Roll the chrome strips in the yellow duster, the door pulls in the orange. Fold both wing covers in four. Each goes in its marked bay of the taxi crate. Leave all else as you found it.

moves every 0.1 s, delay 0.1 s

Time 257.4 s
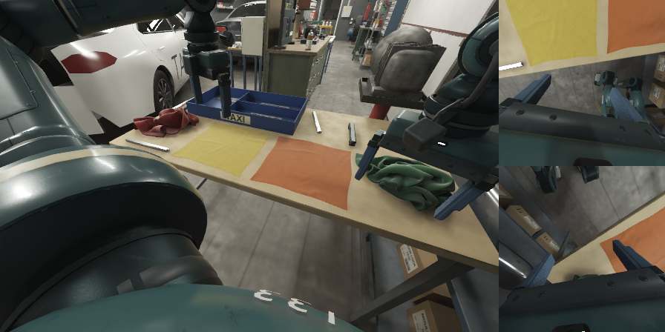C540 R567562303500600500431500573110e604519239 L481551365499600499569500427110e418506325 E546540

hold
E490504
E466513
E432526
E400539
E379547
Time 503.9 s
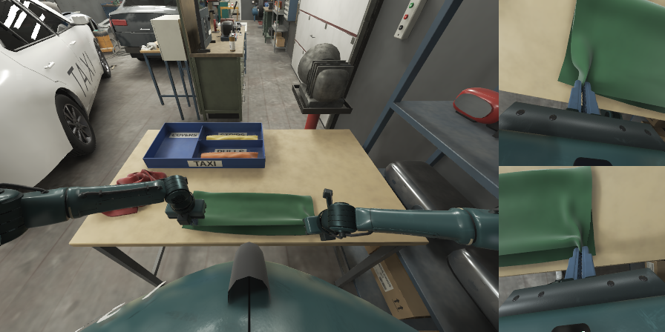C545 R559652325500594534600497507004e620567278 L456653330500600508600500499004e396569291 E500545

R501502497 L499502499e502497503
R501503495 L499503499499500500500
R501503493500501500500 L499504498498500500500
R502504492 L499504497
R502504492 L499504498498500501500
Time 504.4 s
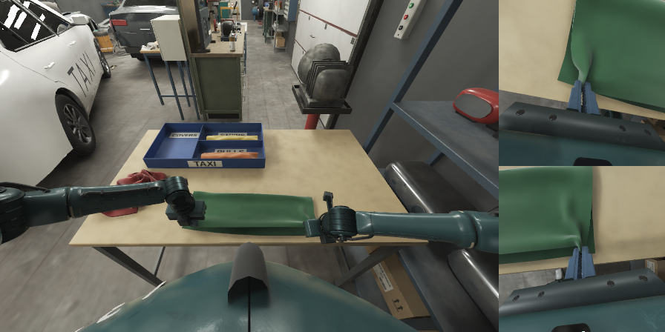C545 R559654323500594534600497507004e621567277 L456655329500600506600500499004e396569291 E500545

R501503494 L499504499
R501502496 L499503499499500501500
R502502498
hold
hold
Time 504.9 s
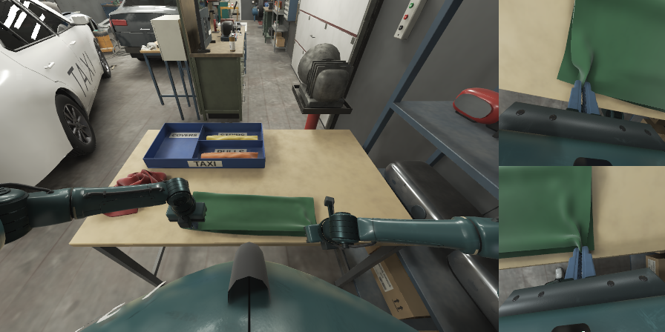C545 R560655320500594534600497507004e621568276 L455656327500600504600500499004e397569291 E500545

hold
R503500501500500500510 L498500501499500500510
R504500501500500500518 L497500501499500500515
R506500501 L494500501
R505499501500500499516 L494500501501500500521
R505495499499500499500 L493501501
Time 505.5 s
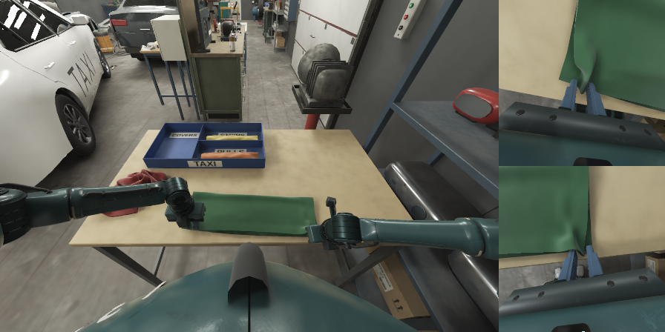C545 R561655320500594534600497507022e622568275 L454656328500600503600501499019e396569291 E500545

R505490496 L492500500500500500520
R505485495498500500500 L492497500
R505482496497500500500 L494493500
R507481500495500500500 L495488500
R510483504494500500504 L496483501
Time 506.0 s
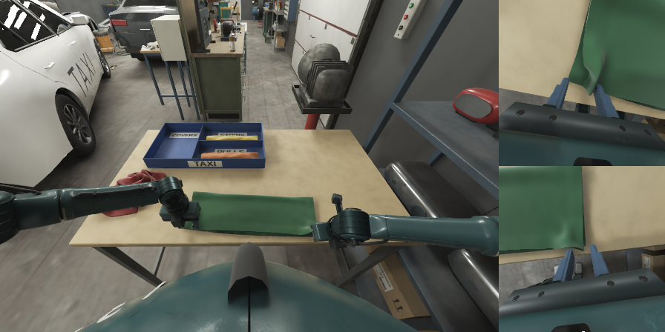C545 R564649318501595532600497507030e625564272 L450655328500600503600500499048e394568289 E500545

R513485508494501500500 L498480502
R514488509494501500505e504487500 L499481504499500500500
R515488509494500500500e504486500 L500481506
R515488510494500500500 L500481506498500500500
R515488510494500500500 L500481507
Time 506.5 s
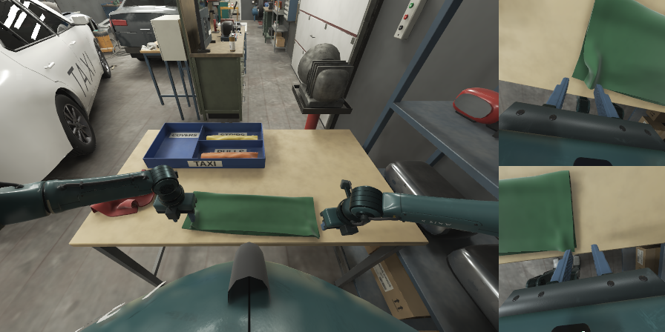C545 R571641321501598521600498507036e627556271 L449645329500600503600500499048e391563289 E500545

R515488509494500500504 L501482508499500500500
R514489509495500500500 L501483507499500500500
R511490508496500500500 L501486505499500500503
R508493505496500500500 L500490504499500500500
R506495504 L500492503e501494503
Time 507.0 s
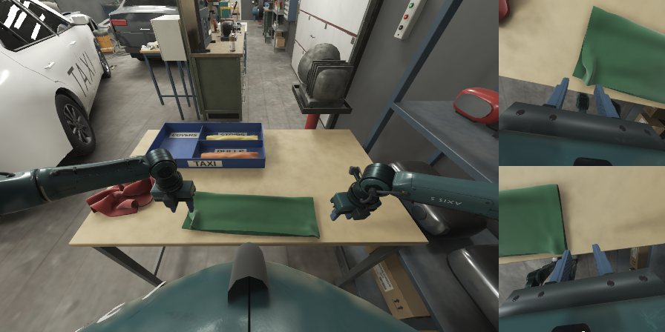C545 R578635326500599511600499507040e628553271 L449636333500600500600500499049e391560290 E500545

R503497502499500500500
hold
R500500500 L500500500
hold
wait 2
L502504499500500500496
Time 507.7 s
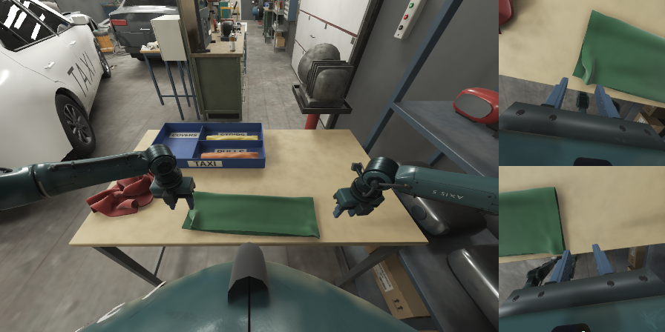C545 R580634327500600509600499507040e628552271 L449634334500600500600500499051e392559291 E500545

L504508498500500500492
L506512496500500500492
L507515494500500500494
L508517493
L509517494500500500494
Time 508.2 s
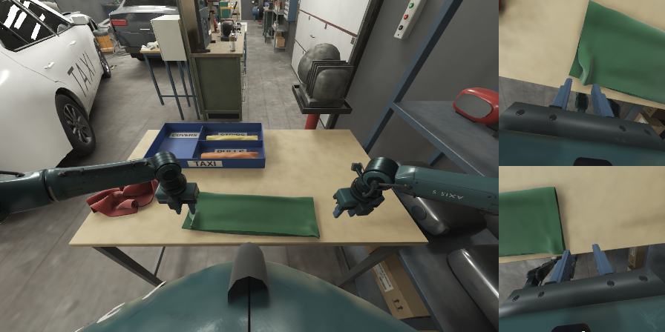C545 R580634327500600509600499507040e628552271 L453640331500600500600500499037e394562292 E500545

L508517495
L507517496
L506518496
L505518497
L503519498
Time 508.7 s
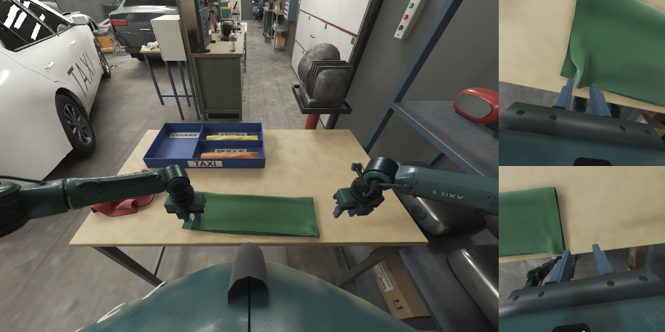C545 R580634327500600509600499507040e628552271 L456650329500600500600500499031e397567292 E500545

L501519499
L500515499e503504501
L500510500
L500505501
hold
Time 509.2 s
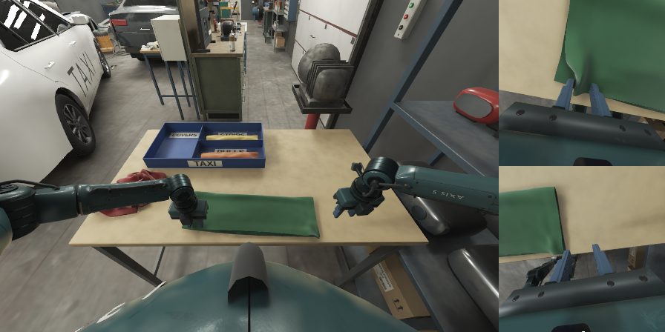C545 R580634327500600509600499507040e628552271 L457656329500600500600500499031e399569293 E500545

L500500500500500500497
hold
hold
L500500500
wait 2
L500500500500500500503
L500501500
hold
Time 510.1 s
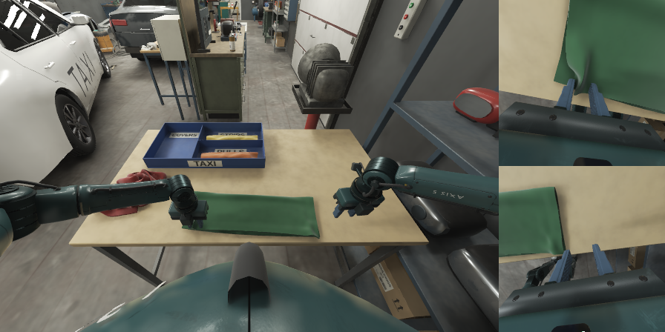C545 R580634327500600509600499507040e628552271 L457657329500600500600500499029e399570293 E500545

L500501500500500500497
L500501500
hold
L500501500
hold
L499501500500500500506
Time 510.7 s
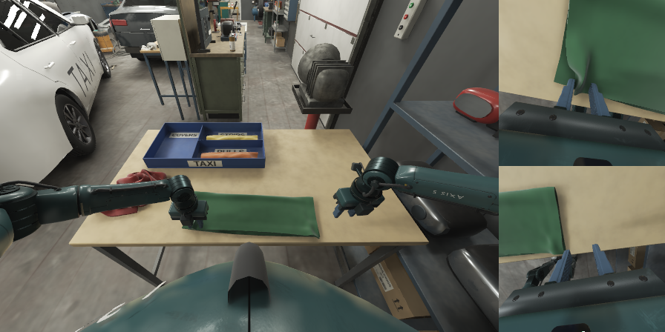C545 R580634327500600509600499507040e628552271 L457657329500600500600500499028e399570293 E500545

L498501500
L497501500500500500509
L497501500
L497501500500500500506
L496500500
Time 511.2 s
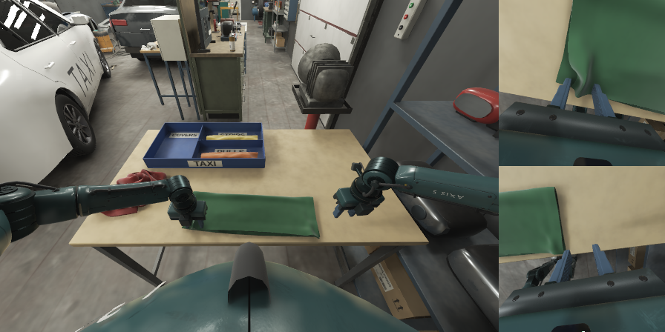C545 R580634327500600509600499507040e628552271 L455657329500600500600500499044e399570292 E500545

L497500500500500500506
L496501500
L497501500500500500506
L496501500
hold
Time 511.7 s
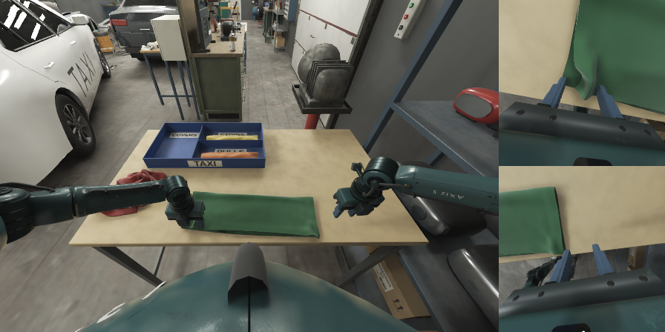C545 R580634327500600509600499507040e628552271 L453657329500600500600500499058e397570291 E500545

hold
hold
L498500500
L496499500
L494499500
L492499500
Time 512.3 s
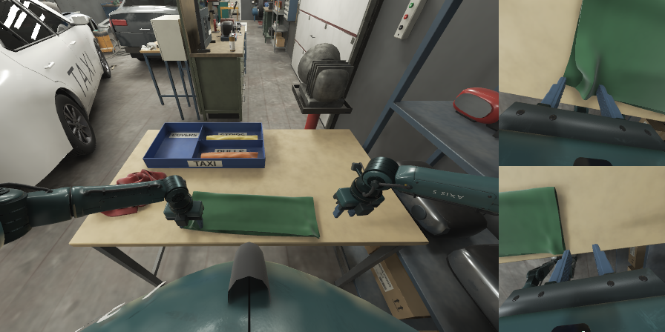C545 R580634327500600509600499507040e628552271 L452657329500600500600500499058e396569291 E500545

L490500500
L489500500
L489500500
L489500500
L488501500
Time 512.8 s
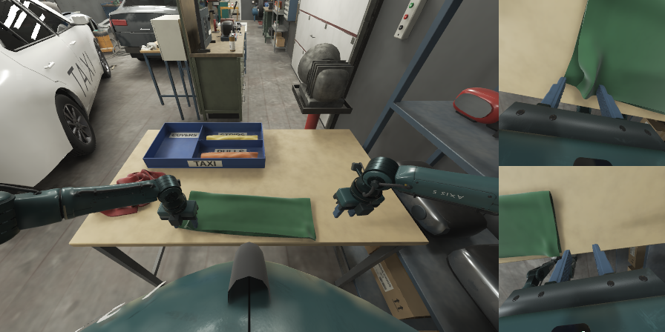C545 R580634327500600509600499507040e628552271 L447657329500600500600500499058e393568288 E500545

L488501500
L489501500
L489500500
L489500500
L489500500
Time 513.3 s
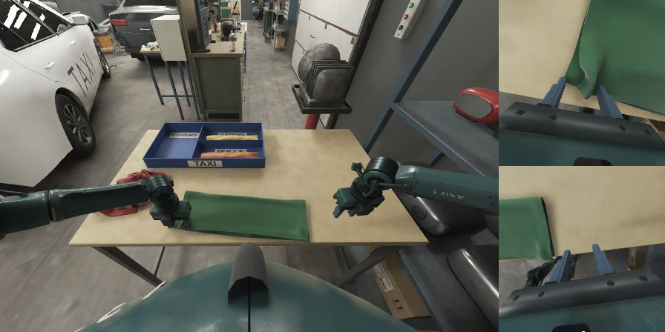C545 R580634327500600509600499507040e628552271 L441657329500600500600500499058e390567286 E500545

L490499500
L491496500
L494492501
L497490501
L499489501
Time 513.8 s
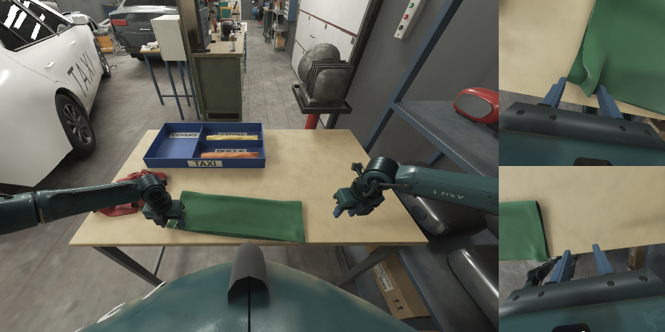C545 R580634327500600509600499507040e628552271 L437655329500600500600500499058e388565284 E500545

L498489501
L498490501
L498492501
L499494501
L499496500
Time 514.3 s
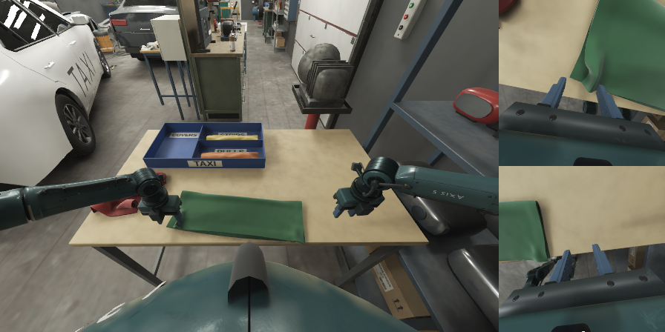C545 R580634327500600509600499507040e628552271 L436650330500600500600500499058e386563283 E500545

L500498500
hold
hold
hold
L505498501500501500500e502497504
L511496502500501500503
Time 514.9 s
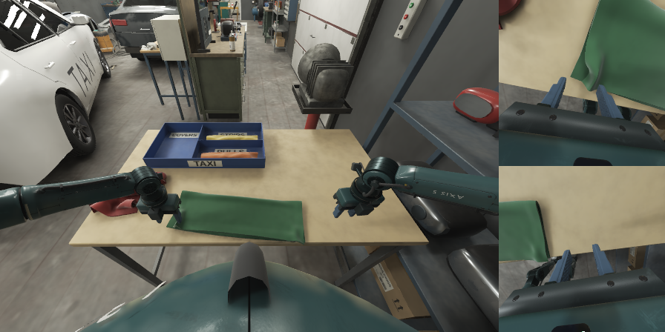C545 R580634327500600509600499507040e628552271 L436649330500600500600500499058e386563283 E500545

L519493504500502500500
L525492505500502500503
L531491507500502500500
L535491507500502500500
L537493507500503500500
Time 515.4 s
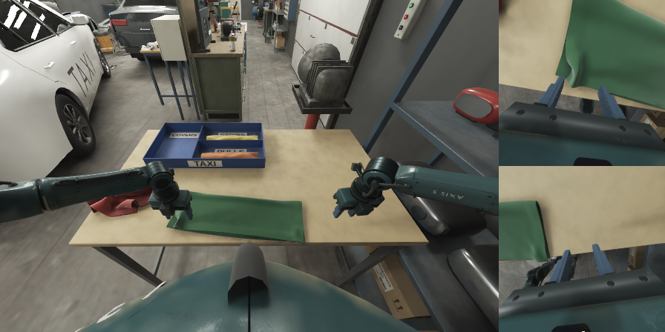C545 R580634327500600509600499507040e628552271 L447646332500600500600500496064e392563289 E500545

L538495506500503500503e523503520
L538498505e525504519
L538499505500501500500e527504518
L539501505500502499500e529506517
L538502504e529507515
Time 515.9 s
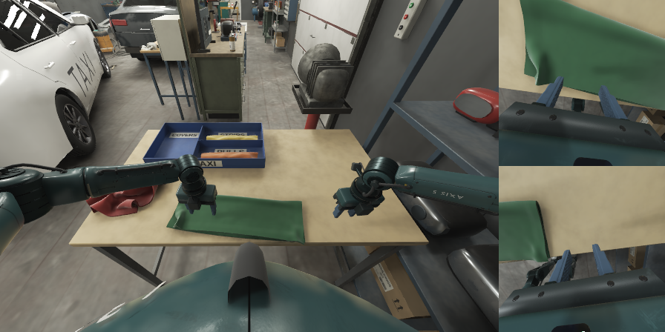C545 R580634327500600509600499507040e628552271 L469644335500600500600500491067e408566301 E500545

L538503504500501500500e530506514
L538503504500502500503
L537506504
L534512504501502500500
L523519503
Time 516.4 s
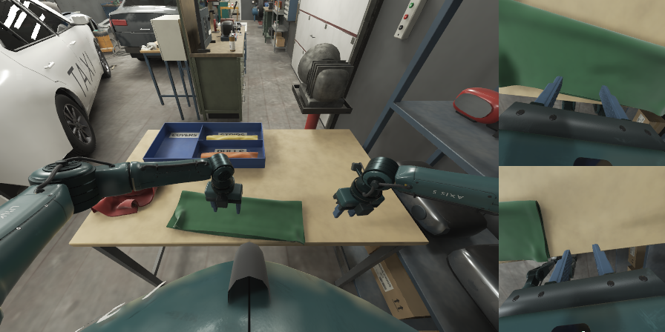C545 R580634327500600509600499507040e628552271 L489646337500600499599500489070e425570307 E500545

L511524501
L503522500
L501516500
L500508500
hold
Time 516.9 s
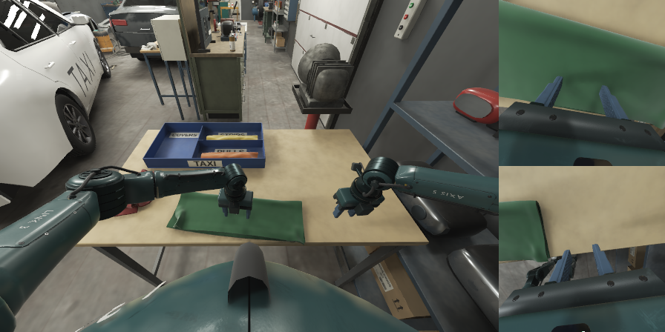C545 R580634327500600509600499507040e628552271 L494656337500600500599500487070e431575306 E500545

hold
hold
L500500500
L500502500
L500504500
L500504500
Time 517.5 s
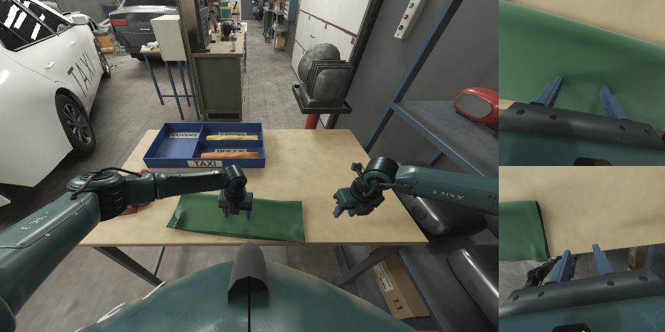C545 R580634327500600509600499507040e628552271 L493657337500600501599500487070e431576306 E500545

L500504500
L500504500
L500505500
hold
hold
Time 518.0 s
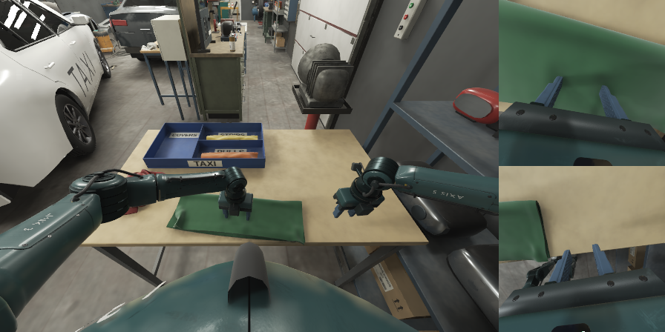C545 R580634327500600509600499507040e628552271 L494658337500600501599500487070e431576306 E500545

hold
L500504500499500500494
hold
hold
hold
L499504499500500500494
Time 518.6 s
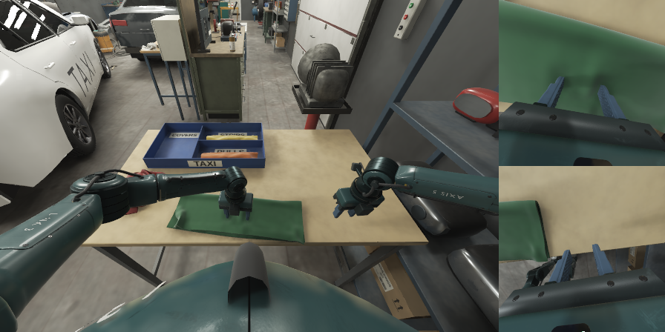C545 R580634327500600509600499507040e628552271 L494658338500600500599500487064e431576306 E500545

hold
L499504499500500501494
hold
L498504500500500500494
hold
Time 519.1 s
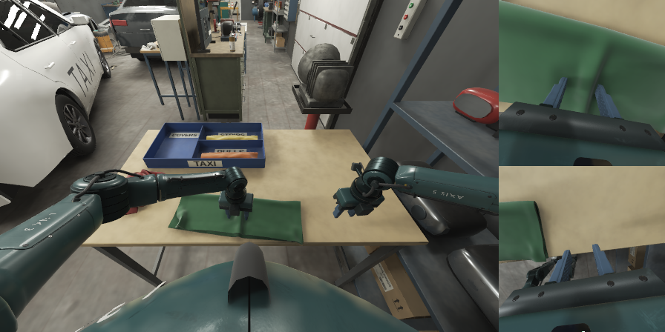C545 R580634327500600509600499507040e628552271 L494658338500600500599500487054e431576306 E500545

L498504499499499500494
hold
L499504499500500501500
hold
L499504500500500501494
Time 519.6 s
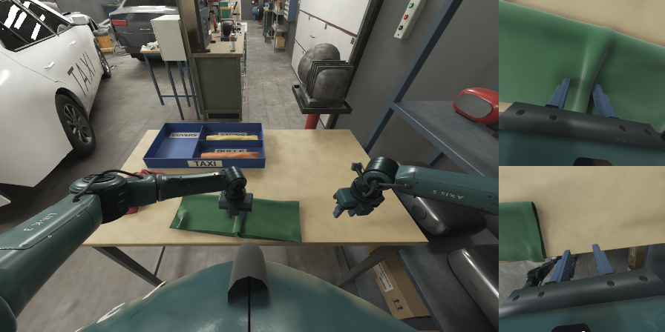C545 R580634327500600509600499507040e628552271 L494658338501600500599499488043e431576306 E500545

hold
hold
hold
L499504499499500500494
hold
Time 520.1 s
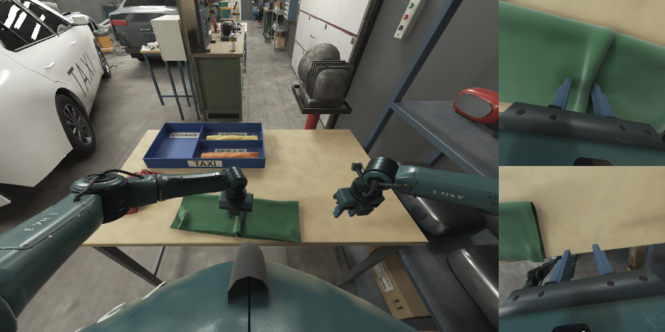C545 R580634327500600509600499507040e628552271 L494658338500600500599500487034e431576306 E500545

L498504499500500500493
hold
L498505500500500501493
hold
L497504500499500501493
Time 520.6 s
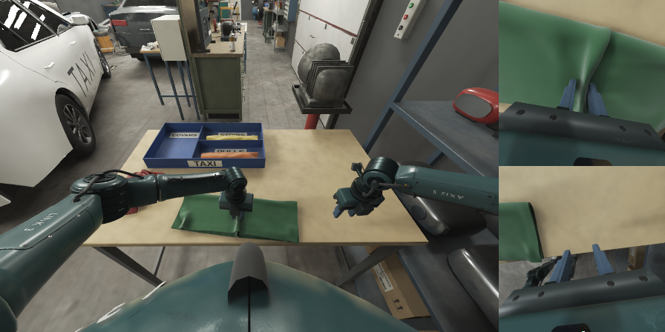C545 R580634327500600509600499507040e628552272 L494658338501600501599499487023e431576306 E500545

hold
L497505500500499501492
hold
L497504499500500501493
hold
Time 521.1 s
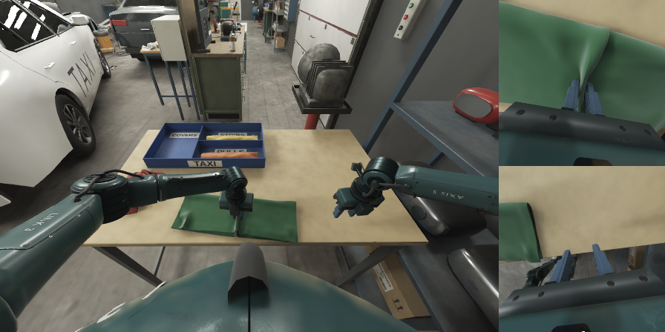C545 R580634327500600509600499507040e628552271 L494658338501600500599499488010e431576306 E500545

L497505500500500500495
L497505500500500500495
L497504500500500501495
hold
hold
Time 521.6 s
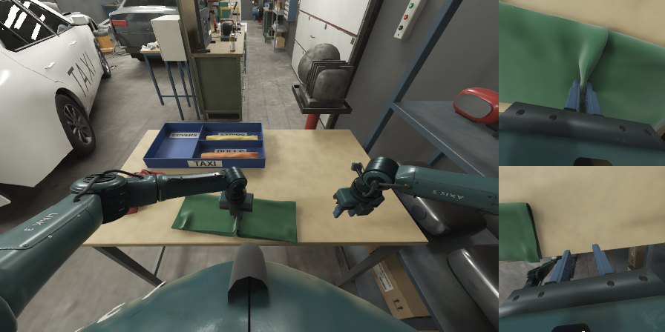C545 R580634327500600509600499507040e628552271 L494658337501600500599499487009e431576306 E500545

hold
L497505500
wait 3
L499498500
L497495500
L497489501
L499482501
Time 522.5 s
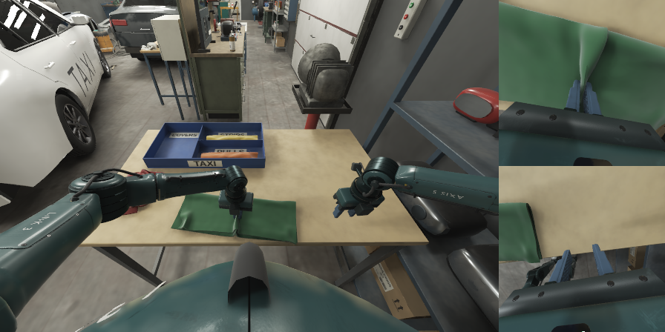C545 R580634327500600509600499507040e628552271 L494656337500600500599500487008e431576306 E500545

R500500500 L500476501
L500472501
L500471502
L500471501
L501471501e496484505
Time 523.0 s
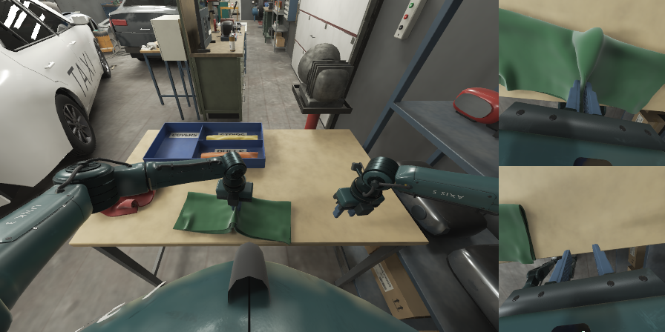C545 R580634327500600509600499507040e628552271 L493643338500600501599500487008e427570307 E500545

L501471501
L500472501
L500472501499499500500
L500471501
L500471502
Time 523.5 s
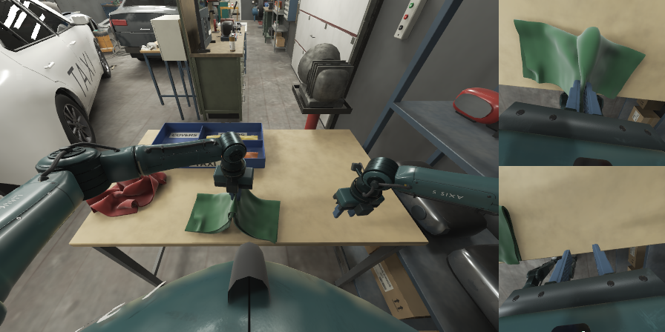C545 R580634327500600509600499507040e628552271 L494627339500600500599500488008e425563309 E500545

L501471502
L500472501
L500471501
L500471501e501483504
L501471501
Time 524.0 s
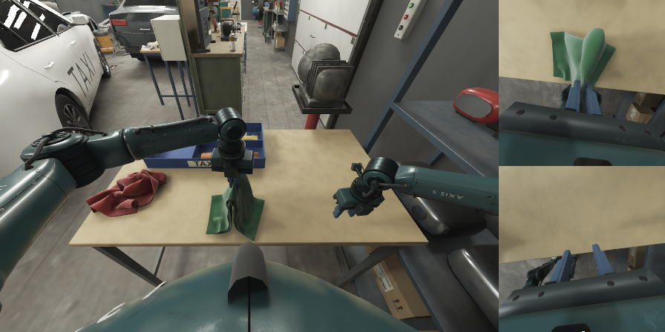C545 R580634327500600509600499507040e628552271 L494610340500600500599500488008e424554311 E500545

L500472501
L500472501
L500472501
L500474501
L501478501
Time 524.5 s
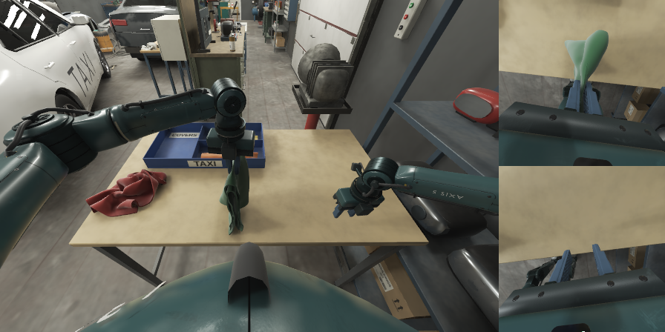C545 R580634327500600509600499507040e628552271 L494597340500600500599500488008e424549312 E500545

L500483500
L500488500
hold
hold
hold
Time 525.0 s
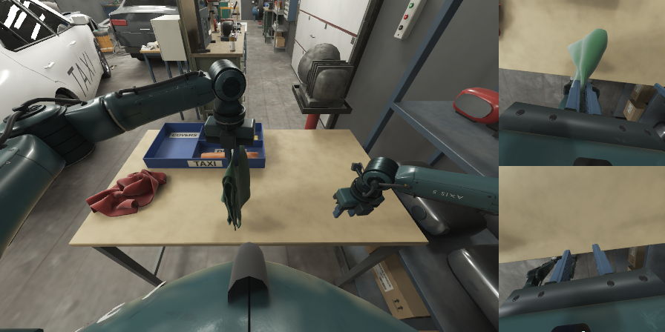C545 R580634327500600509600499507040e628552271 L494590341500600500599500488008e425545313 E500545

hold
hold
hold
L500499500
hold
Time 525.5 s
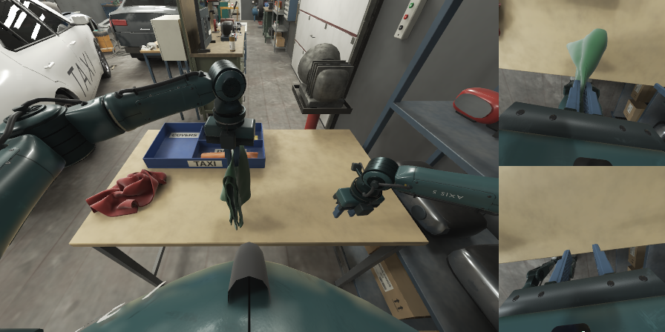C545 R580634327500600509600499507040e628552271 L494590341500600500599500488008e425545313 E500545

hold
hold
hold
hold
hold
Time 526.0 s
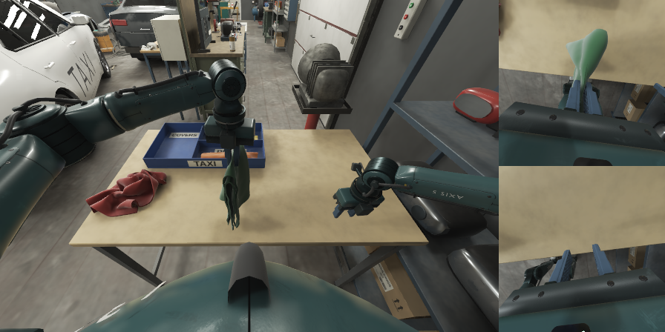C545 R580634327500600509600499507040e628552271 L494590341500600500599500488008e425545313 E500545

B500503496
B502508488
B503515477
B504522467
B505528459
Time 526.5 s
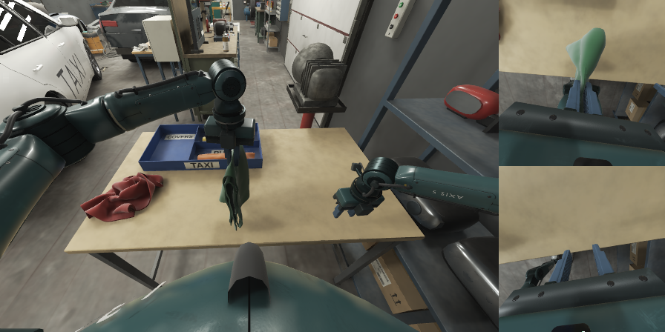C545 R580634327500600509600499507040e628552271 L494590341500600500599500488008e425545313 E500545

B507531454
B508533451
B508534450
B507533451
B506530454
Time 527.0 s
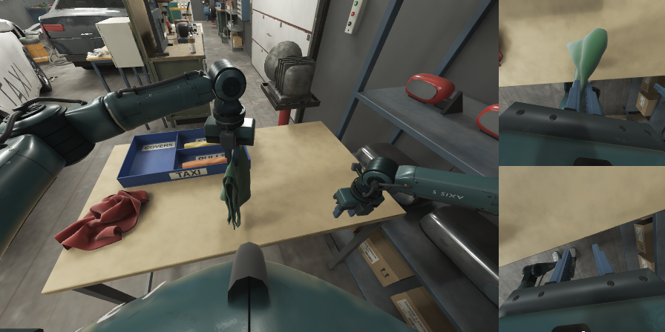C545 R580634327500600509600499507040e629552271 L494590341500600500599500489008e425545313 E500545

B505527460
B505522467
B503516476
B502508487
hold
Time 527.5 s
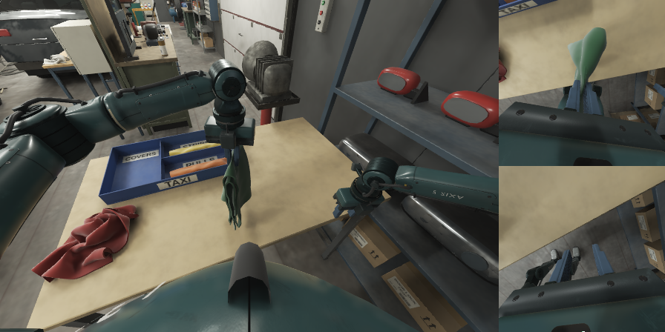C545 R580634327500600509600499507040e629552271 L494590341500600500599500489008e425545313 E500545

B500500499
B500501498
B500503496
B501504495
L500500500 B501505493
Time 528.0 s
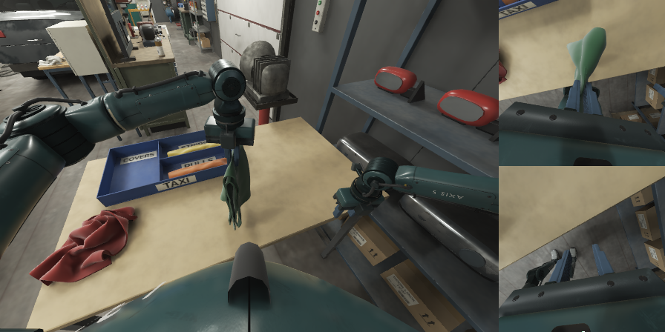C545 R580634327500600509600499507040e629552272 L494590341500600500599500489008e425545313 E500545

B501506492
B501506491
B501507490
B501508488
B502508488
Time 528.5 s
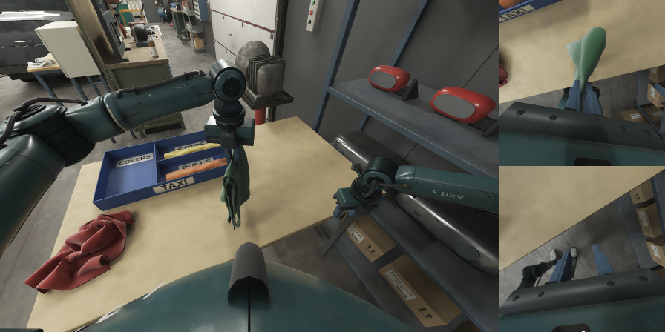C545 R580634327500600509600499507040e628552271 L494590341500600500599500489008e425545313 E500545

B502509487
B502509486
B501510485
B502510485
B502510485
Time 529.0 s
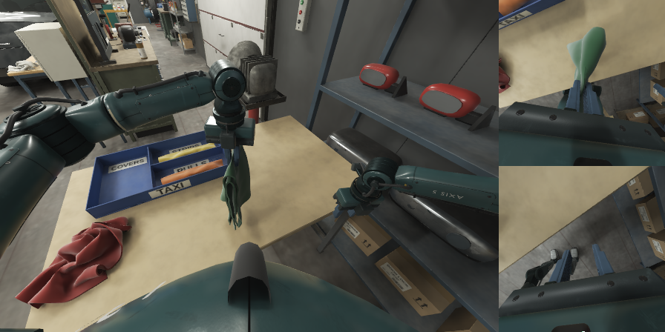C545 R580634327500600509600499507040e628552271 L494590341500600500599500489008e425545313 E500545

B502510485
B502511484
B502511484
B502511484
B502511484
